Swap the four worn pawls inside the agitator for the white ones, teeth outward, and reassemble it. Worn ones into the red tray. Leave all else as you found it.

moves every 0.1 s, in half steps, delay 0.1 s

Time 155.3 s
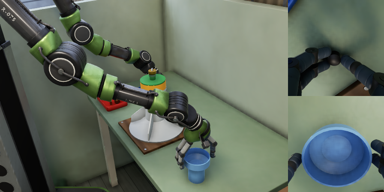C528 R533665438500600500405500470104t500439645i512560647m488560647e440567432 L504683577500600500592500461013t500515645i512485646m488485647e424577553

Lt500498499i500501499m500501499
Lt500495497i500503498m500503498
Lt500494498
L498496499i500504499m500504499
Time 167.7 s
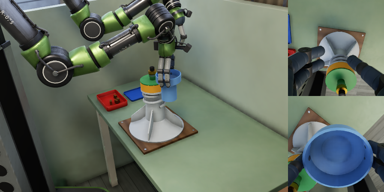C528 R514604484500600500474500403083t500452645i512551647m488551647e429572443 L528596544500600500550500413034t500526646i512475646m488475647e439572547

R455404612502422501500
R450424621502428501500
R448450627502438501500 L497498498
R450480616502454501500
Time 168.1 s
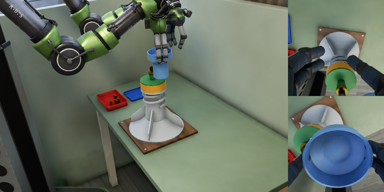C528 R507589501500600500516500401083t500452645i512551647m488551647e436566452 L528596544500600500550500413034t500526646i512475646m488475647e439572547

R459506590502468501500
R471532559
R484552530
R491562511500496500500
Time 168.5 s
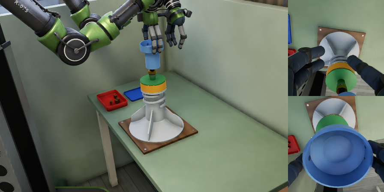C528 R500588518500600500537500407083t500452645i512551647m488551647e437563460 L528596544500600500550500413034t500526646i512475646m488475647e439572547

R496560502
R497544500
R498526499
hold
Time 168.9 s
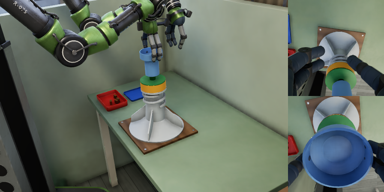C528 R500597519500600500538500408083t500452645i512551647m488551647e436565459 L528596544500600500550500413034t500526646i512475646m488475647e439572547

hold
hold
R497498498
hold
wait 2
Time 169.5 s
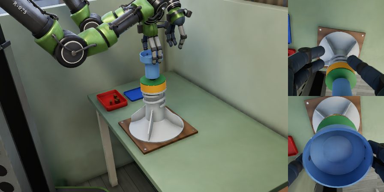C528 R500599519500600500538500408083t500452645i512551647m488551647e435565459 L528596544500600500550500413034t500526646i512475646m488475647e439572547

R497498498 L498498496
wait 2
R495502496 Lt500508500i500492500m500492499
R495508496 Lt500517500i500484500m500484499
R497512498 Lt500522500i500479500m500478500
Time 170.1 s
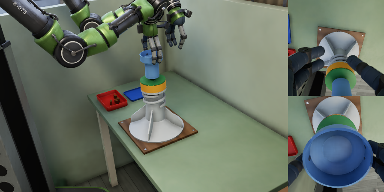C528 R500599519500600500538500408083t500452645i512551647m488551647e435565459 L528596544500600500550500413037t500527646i512473646m488474647e439572547

R497516498
R497518498 Li500490500
R497522498 Li500496500
R498524499
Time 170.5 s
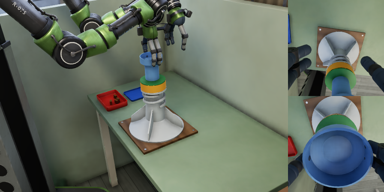C528 R499601519500600500538500408083t500452645i512551647m488551647e434566459 L528596544500600500550500413078t500548646i512454647m488453647e439572547

R497526498
R497530495
R497532495
R497532495
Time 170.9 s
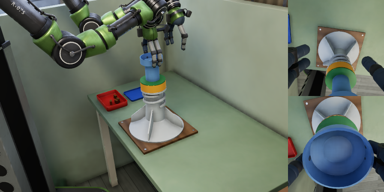C528 R500602519501600500538500408083t500452645i512552646m488552646e434565459 L527596543500600500550500413080t500549646i512453647m488452647e439572547

R497530495
R497518495
R497508495t500537493i500469497m500469498
R497500495
